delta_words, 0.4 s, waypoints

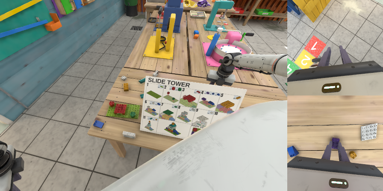R 431 578 495, 0 100 0, 93 0 -37, 24. L -457 523 18, -34 92 -20, -52 0 86, 37. Base. Head -29 50. Camera 612, 0 77 64, 100 0 0

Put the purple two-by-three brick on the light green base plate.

R left 144 up 33 away 63 ccw 22 close 24 L right 0 tipaway 0 B500500500
